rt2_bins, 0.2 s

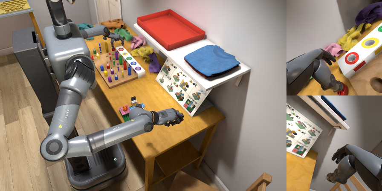R 419 -412 217, 47 -6 -88, 87 -15 47, 44, tips 17 16 124, 26 77 125, 6 77 125, -13 40 67. L 479 604 51, 16 0 -99, -99 -1 -16, 70, tips 17 -4 124, 28 -90 125, 6 -90 124, -13 -41 66. Base. Camera 20 -904 1045, 29 63 -72, 91 -42 1

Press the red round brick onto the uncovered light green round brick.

0 128 128 128 128 128 128 136 128 128 128 128 128 128 128 128 128 128 128 128 128 128 123 128 128 128 69 128 128 128 128 128 128 128 128 128 128 128 128 128 128 128
